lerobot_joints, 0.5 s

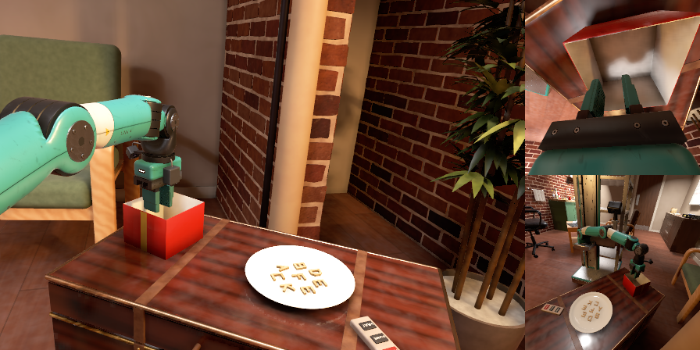R joints -60 68 34 -1 78 -72, 555 462 575, 0 0 -100, 73 68 0, 30. Torso joints 293. Camera 503 -353 925, 32 89 -32, 95 -31 9
{"j1.pos": -59.8, "j2.pos": 67.9, "j3.pos": 33.9, "j4.pos": -0.7, "j5.pos": 78.1, "j6.pos": -72.2, "grip.pos": 32, "t1.pos": 293.1}

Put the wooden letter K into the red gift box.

{"j1.pos": -59.8, "j2.pos": 68.8, "j3.pos": 35.6, "j4.pos": -0.6, "j5.pos": 75.6, "j6.pos": -72.4, "grip.pos": 32, "t1.pos": 293.2}
